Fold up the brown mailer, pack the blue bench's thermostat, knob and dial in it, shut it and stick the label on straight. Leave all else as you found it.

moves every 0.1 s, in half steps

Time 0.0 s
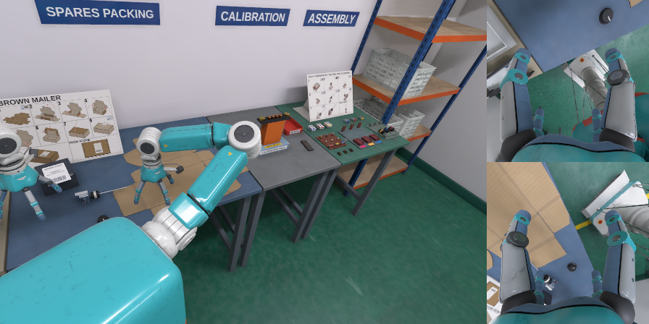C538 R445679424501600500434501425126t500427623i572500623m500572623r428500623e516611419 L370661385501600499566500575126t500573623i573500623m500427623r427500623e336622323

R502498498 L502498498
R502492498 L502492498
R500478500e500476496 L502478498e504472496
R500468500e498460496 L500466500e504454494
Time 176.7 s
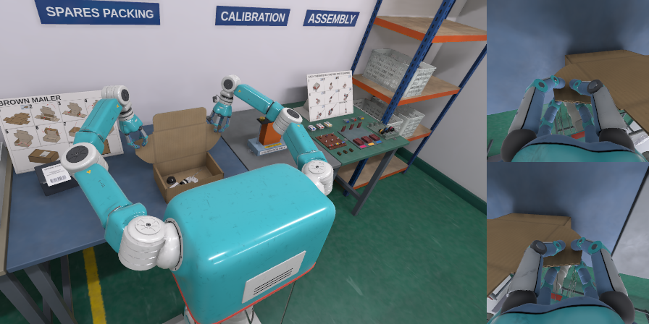C538 R493668519481596481595514473014t500486623i515500623m500514624r485500624e563634493 L418668475526596507526486596013t500512624i514500623m500485623r485500623e405634401

Rt500505500i495500500m500494500r506500500 Lt500494500i495500500m500505500r506500500
Rt500505500i495500500m500493499r506500499 Lt500494500i495500500m500506500r506500500
R501496498t500505500i494500500m500493499r506500499 Lt500497500i494500500m500506500r504500500
Rt500500499i496500500m500498499r502500499 Lt500500499i494500500m500501499r501500499
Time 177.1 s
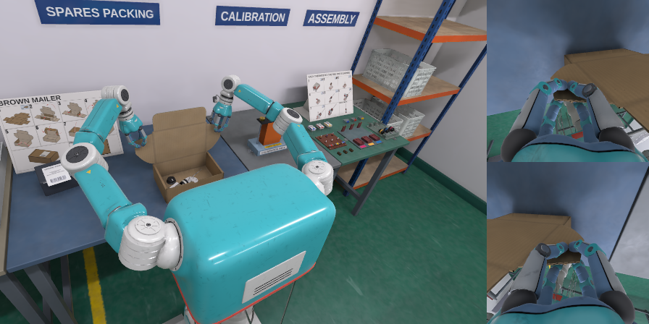C538 R493668519481596481595514473005t500491624i511500624m500509624r490500624e563634493 L418668475527596507526486596005t500508625i510500624m500489625r489500625e405634401

Rt500510493i484500490m500483489r516500490 Li494500500
R503498495503506499500t500520486i471500477m500470476r529500478 L501498498501496503500t500490495i490500494m500513494r513500494
R510498480507532500500t500527479i464500465m500463464r536500466 L506498490502482504500t500479487i476500481m500527482r527500482
R517498464512558500500t500525481i466500467m500464466r535500468 L514498480504468505500t500471479i466500467m500538468r538500468
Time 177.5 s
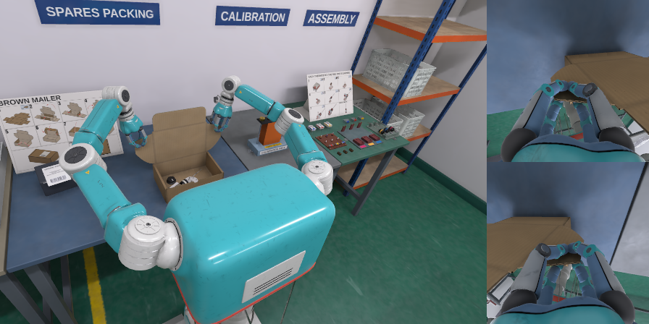C538 R493668518480597486592514463001t500493622i508500623m500507623r492500622e567635494 L419668475525596509520486597002t500506624i507500624m500491623r490500623e404634399

R514496457508570498500t500524481 L517498475503460507500t500471476i464500464m500537465r538500465
R506496459502574497500 L519498476503456507500t500472477i465500465m500536467r537500466
R498498464500574496500 L522498478500446504500r536500467
R496496465499574495500 L530498478498434503500
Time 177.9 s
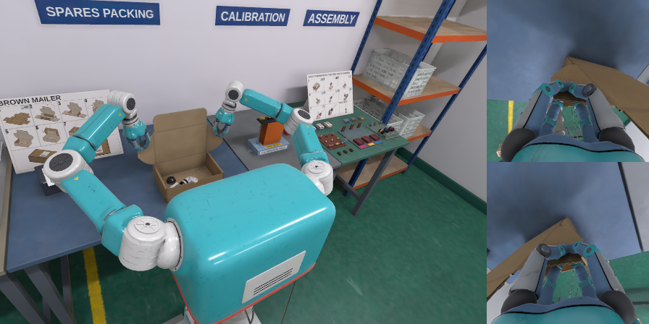C538 R495668510479598502561515422000t500493622i508500623m500507623r492500622e575634495 L422668470515597517487485598000t500506623i507500623m500492623r491500623e398635393

R491496464499574495500 L534498483496428502500
R486496466499574495500 L534498486495426501500
R481498465499574497500 L536498491495426501500
R482500464503574499500 L537498497495426501500e519498523
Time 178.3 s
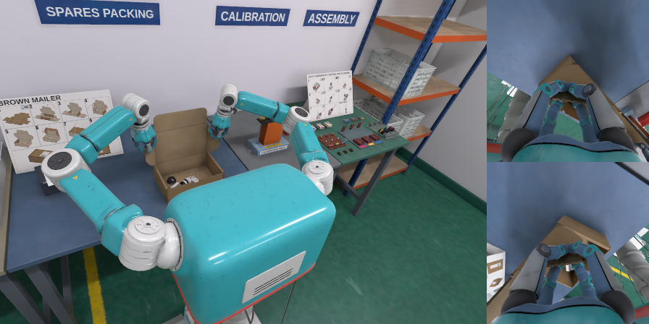C538 R492668503485598511510513401000t500493622i508500623m500507623r493500622e570632494 L429668467503598519438487577000t500506623i507500623m500492623r492500623e398633393

R482504461505574503500 L539500498499424502500
R483508462509570508500 L540502499503424502500
R495516462517544515500 L541504501506426501500
R511526462526518518500 L540506499512432503500
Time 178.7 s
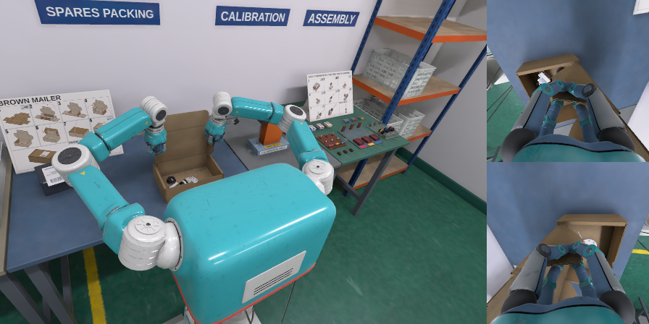C538 R489669495486595526464520409000t500493622i508500623m500507623r493500622e567631494 L437669467491598520406485532000t500506623i507500623m500492623r492500623e403633398

R520536463531506519500t500523482i466500467m500465467r533500470 L534512486521456508500
R522542464533500520500 L528518473529482513500
R520548467534496518500 L521526466532494517500
R519550472532496517500 L521530466533498520500
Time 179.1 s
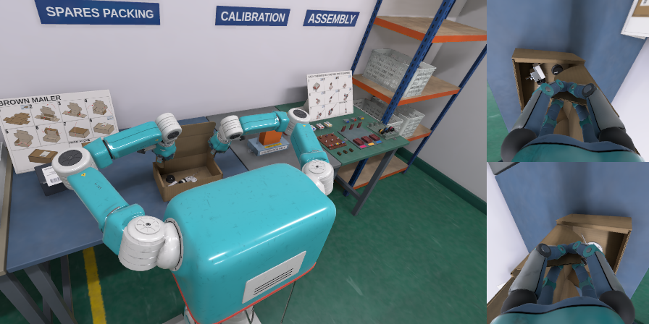C538 R493676489472582550458536417000t500493622i508500623m500507623r493500622e572635495 L443674462477590537404472508000t500506623i507500623m500492623r492500623e401635396

R514540480522496511500 L517534468533502520500
R508530491511494502500 L515536472531504519500t500471476m500535468r536500468
R509532493516494500500 L510524480520504514500
R515538490524492503500 L507514488508504510500
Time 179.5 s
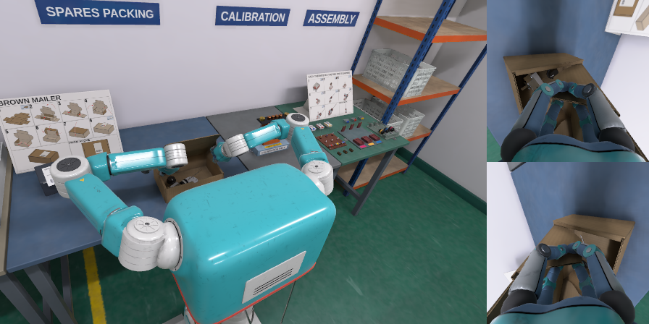C538 R495682486465571561458546422000t500493621i508500623m500507623r493500622e573640495 L446681457467576556409458502000t500506623i507500623m500492623r492500623e399640394

R511528493515494502500 L504520489511506513500
R505516496 L503526483515508518500
L506518487509506512500
R502502501499500497500 L503508495502502504500
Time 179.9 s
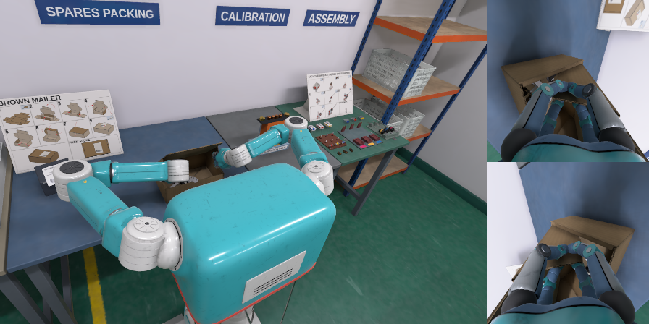C538 R497685485462566565459551424000t500493621i508500623m500507623r493500622e573643495 L446685455462566565414449502000t500506623i507500623m500492623r492500623e399644394

Ri466500466
hold
Rt500518488i472500476m500471477r527500479
Rt500506497i489500494m500489494r510500495
Rt500499500i501500500m500501500r499500500
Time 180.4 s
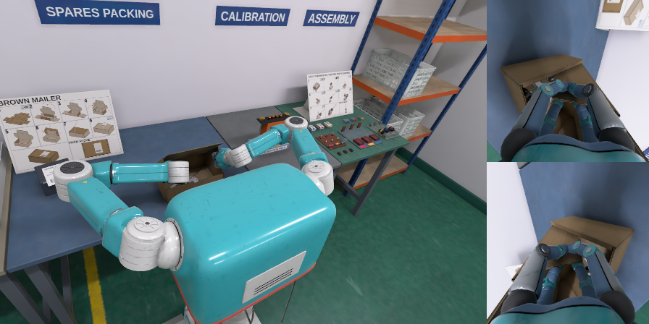C538 R497685485462566565459551424001t500493622i508500623m500507623r492500622e573643495 L446685455462565565414449501000t500506623i507500623m500492623r492500623e399644394

Rt500498500i502500500m500502500r498500500
R498498499t500497499i503500499m500503499r497500499
Rt500496499i504500499m500504499r496500499 Lt500471475r535500469
Rt500489500i510500499m500512499r489500500
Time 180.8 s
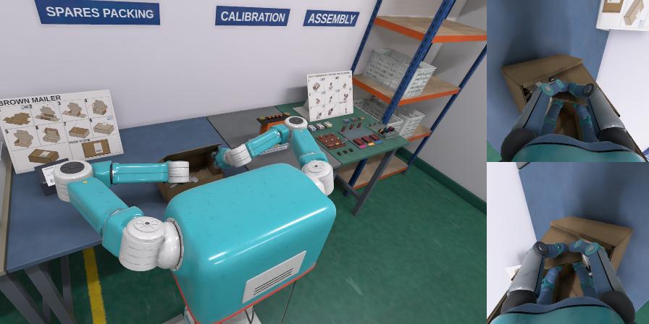C538 R497685485463567565460551424008t500489622i511500623m500510623r489500622e573643495 L446685455462565565414449501000t500506623i507500623m500492623r492500623e399644394

Rt500488501i512500500m500511500
Rt500489501i511500500m500508500r492500501
Rt500497501i508500500m500503501r497500501
R501496498t500501501i501500501
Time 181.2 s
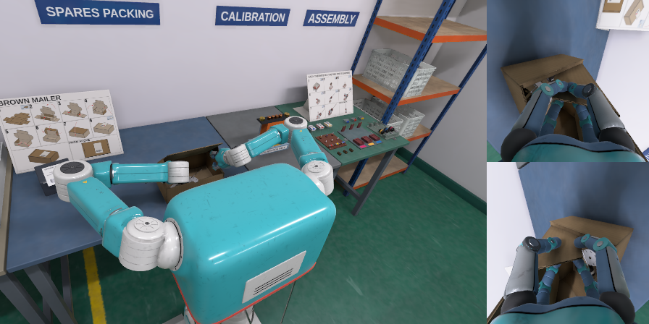C538 R497685485463567564460551424029t500477623i523500622m500520623r480500623e573643495 L446685455462565565414449501000t500505623i507500623m500492623r492500623e399644394

R506488490i498500501
R512478479t500502500i496500501
R519468469497496501500i497500500e505476503
R527464470490494501500
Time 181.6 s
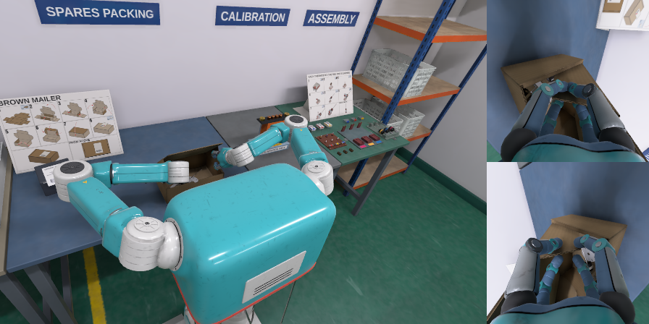C538 R499681481462567563460550423027t500480623i521500623m500520623r480500623e573640495 L446685455462565565414449501000t500505623i507500623m500492623r492500623e399644394

R545470495471492494500
R561476523458486484500
R565458539473468475500
R557434546498448468500
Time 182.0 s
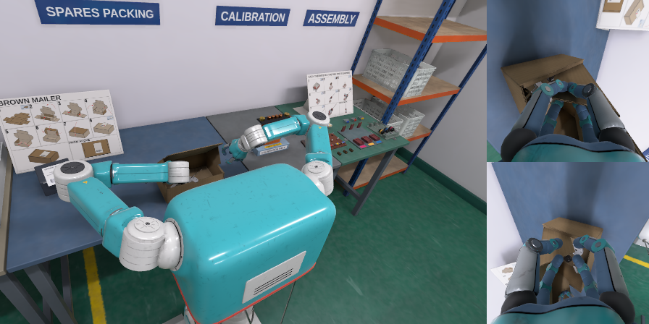C538 R511675484463583542477536410027t500480623i520500623m500520623r480500623e595631493 L446685455462565565414449501000t500505623i507500623m500492623r492500623e399644394

R544420547511438467500
R530414546513436466500
R502408536513436466500 Li465500464m500535469r535500470
R475408522513436466500
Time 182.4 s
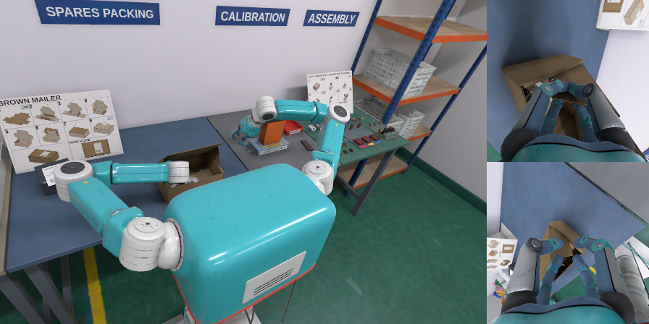C538 R517656493467589533529542414027t500480623i520500623m500520623r480500623e604620489 L446685455462565565414449501000t500505623i507500623m500492623r492500623e399644394

R447420503513436466500e421458511
R429440485513436466500t500496500i504500500m500504500r495500500
R418468465513436466500t500487500i512500500m500513500r487500500
R412492452513438466500t500479500i521500500m500521500r479500500
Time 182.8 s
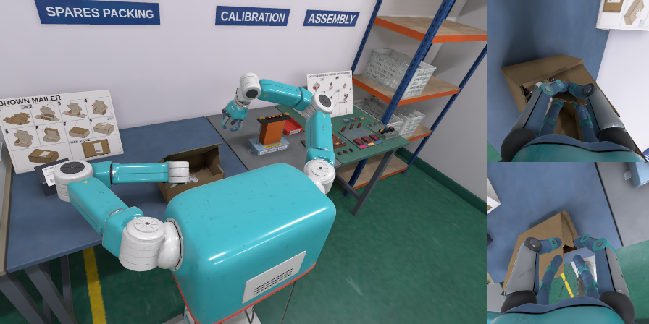C538 R502644490476593527575535444033t500476623i523500623m500523623r477500623e583612491 L446685455462565565414449502000t500505623i507500623m500492623r492500623e399644394

R410500448514440469500t500475500i526500500m500526500r474500500
R411502446511448474500 Lt500470474
R412502445507470485500
R411502446503490495500
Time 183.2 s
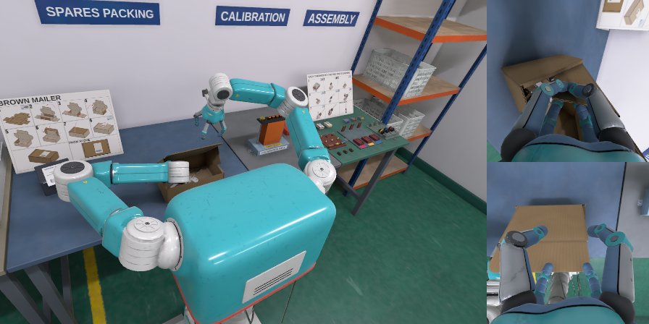C538 R483644479485595527595522477081t500452623i547500623m500547624r453500623e557609487 L446685455462565565414449502000t500505623i507500623m500492623r492500623e399644394

R413502447r498500500
R414504448
R422520451
R436536459
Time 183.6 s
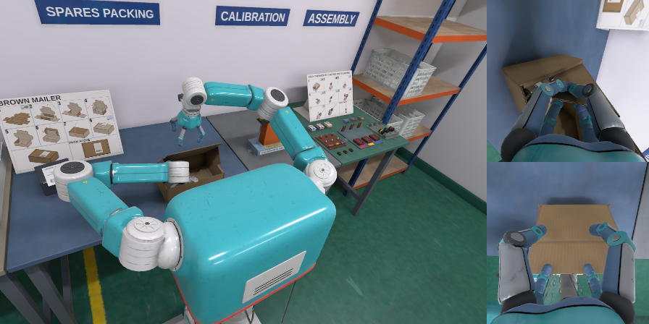C538 R466646469485595527595521478084t500451623i549500623m500549623r451500623e538609478 L446685455462565565414449502000t500505623i507500623m500492623r492500623e399644394

R466532470
R496520479 Lt500476482i470500475m500528479r528500480
R507510488 Lt500491495i488500493m500511494r511500494
Lt500501500i501500500m500499500r499500500
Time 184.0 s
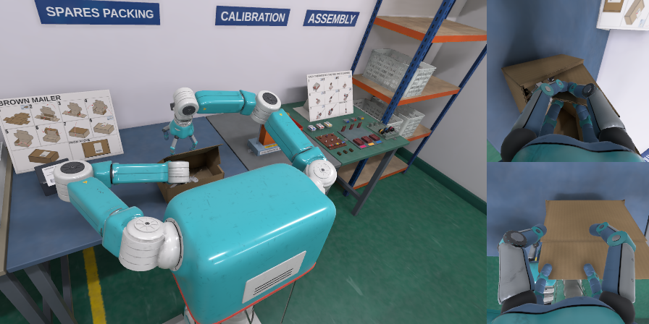C538 R460652463485595527595522478084t500451623i549500623m500549623r451500623e534612476 L446685454462566565414449502000t500506623i507500623m500492623r491500623e399644394

L500500500t500502500i502500500m500498500r498500500
Lt500503499i503500499m500497499r497500499
Lt500504499i503500499m500496499r496500499
Lt500513499i512500499m500488499r488500499
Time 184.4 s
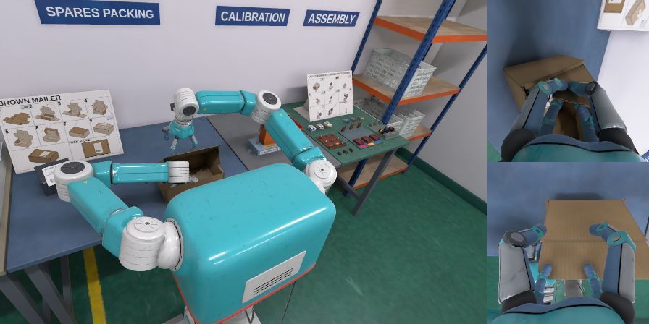C538 R460653463485595527595522478084t500451623i549500623m500549623r451500623e534612476 L446686454462566565414449502007t500509623i510500623m500489623r488500623e399644394

Lt500514500i513500500r487500500
Lt500509500i512500500m500493500r492500501
Lt500502501i504500501r498500501
Lt500499500
